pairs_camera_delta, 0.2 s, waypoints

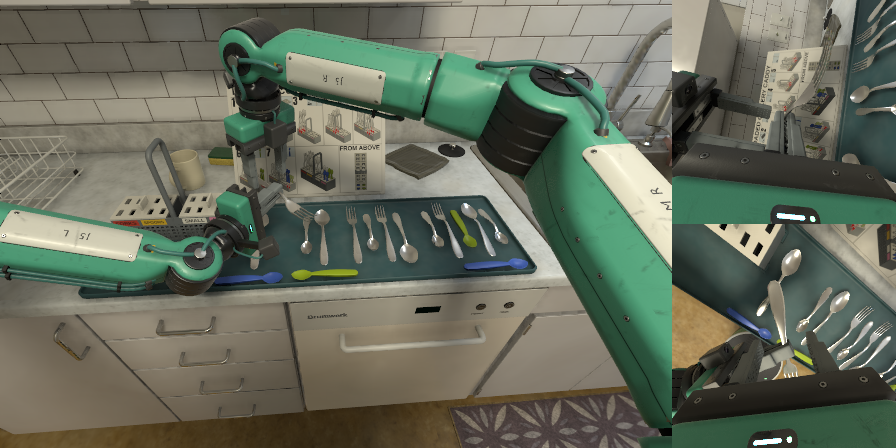R -129 -95 582, -6 70 71, 65 -51 56, 56. L -115 -62 591, 43 -59 68, 1 75 66, 2. Base. Head -3 41. Camera 1446, 0 -75 -66

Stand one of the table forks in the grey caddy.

R: position x=+6 y=+0 z=+2 rotation rx=+0.0 ry=-2.8 rz=-2.5 grip=-3 | L: position x=-3 y=+4 z=-5 rotation rx=-0.5 ry=+0.8 rz=-2.4 grip=-2 | base forward=+0 left=+0 turn_left=+0.0
